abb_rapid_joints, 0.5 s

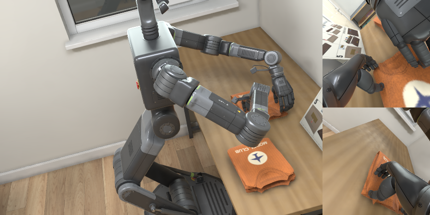R joints 55 34 -84 100 78 -46 -32, 363 -12 38, 0 3 -100, 0 100 3, 54, tips 15 13 125, 21 81 125, 4 82 126, -12 82 122, -28 83 109. L joints 57 13 -67 59 85 -62 -58, 511 -11 38, 0 2 -100, 0 100 2, 54, tips 15 -12 124, 21 -81 125, 4 -81 125, -13 -82 122, -28 -84 110. Torso joints 330. Base. Camera -77 -1348 1174, 3 81 -59, 97 -17 -19
T_ROB_R: MoveAbsJ [55.0,34.0,-84.0,100.3,77.6,-46.3,-31.8], vmax, fine, tool0;
T_ROB_R: g_MoveTo 53.8;
T_ROB_R: Set_thumb [14.8,12.5,124.6];
T_ROB_R: Set_index [21.0,80.9,125.3];
T_ROB_R: Set_middle [4.3,81.7,125.6];
T_ROB_R: Set_ring [-12.2,81.9,121.6];
T_ROB_R: Set_little [-27.9,83.2,109.2];
T_ROB_L: MoveAbsJ [57.3,12.5,-67.1,58.9,84.7,-62.1,-57.8], vmax, fine, tool0;
T_ROB_L: g_MoveTo 53.5;
T_ROB_L: Set_thumb [14.9,-12.4,124.2];
T_ROB_L: Set_index [20.9,-81.0,125.1];
T_ROB_L: Set_middle [3.6,-80.9,125.2];
T_ROB_L: Set_ring [-12.8,-81.7,121.7];
T_ROB_L: Set_little [-28.0,-84.2,109.6];
Set_torso [329.8];
Set_base [0.0,0.0,0.0];

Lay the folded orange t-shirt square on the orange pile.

T_ROB_R: MoveAbsJ [53.8,33.3,-84.5,98.3,77.1,-45.4,-33.2], vmax, fine, tool0;
T_ROB_R: g_MoveTo 54.2;
T_ROB_R: Set_thumb [14.6,12.3,124.6];
T_ROB_R: Set_index [21.0,81.1,125.3];
T_ROB_R: Set_middle [4.3,81.8,125.6];
T_ROB_R: Set_ring [-12.2,82.1,121.6];
T_ROB_R: Set_little [-27.8,83.4,109.1];
T_ROB_L: MoveAbsJ [56.4,11.0,-67.2,55.5,84.3,-61.2,-59.9], vmax, fine, tool0;
T_ROB_L: g_MoveTo 53.9;
T_ROB_L: Set_thumb [15.0,-12.1,124.2];
T_ROB_L: Set_index [20.8,-81.2,125.1];
T_ROB_L: Set_middle [3.6,-81.0,125.2];
T_ROB_L: Set_ring [-12.8,-81.9,121.7];
T_ROB_L: Set_little [-28.0,-84.3,109.5];
Set_base [0.0,0.1,0.0];
